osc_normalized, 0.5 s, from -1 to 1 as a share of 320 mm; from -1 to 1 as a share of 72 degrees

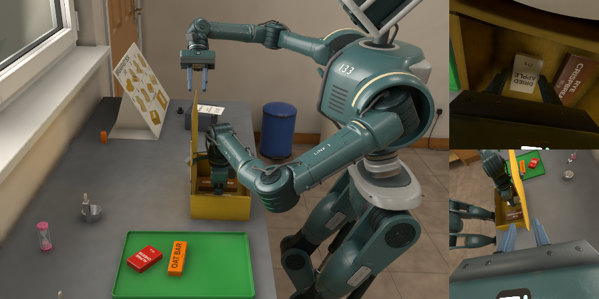R 508 -198 280, -2 69 -72, 100 1 -2, 34. L 430 49 26, 0 0 -100, -1 -100 0, 63. Base. Camera 448 1138 761, -2 -89 -46, -100 1 4

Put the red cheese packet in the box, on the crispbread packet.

[0.000, 0.000, 0.000, 0.000, 0.000, 0.000, 0.38, -0.005, 0.217, 0.250, 0.008, -0.020, 0.086, -0.20, 0.000, 0.000, 0.000]
